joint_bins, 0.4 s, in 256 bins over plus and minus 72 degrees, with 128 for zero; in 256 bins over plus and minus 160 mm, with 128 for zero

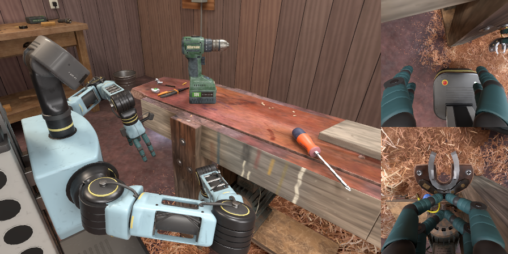R joints 82 46 -107 110 68 -65 -33, 451 -155 412, 17 4 -98, -22 97 0, 3, tips 19 -10 129, 19 9 129, -19 5 130, -19 -5 130. L joints 91 50 -75 145 -89 99 4, 312 127 617, 20 0 -98, 0 -100 0, 112, tips 19 66 131, 19 -66 131, -19 -66 131, -19 66 131. Torso joints 284. Camera 10 -655 1181, 49 71 -50, 82 -57 -1

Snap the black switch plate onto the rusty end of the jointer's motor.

130 129 129 129 130 127 128 0 128 128 128 128 128 128 128 128 128 128 128 128 130 127 130 127 131 129 128 255 128 128 128 128 128 128 128 128 128 128 128 128 105
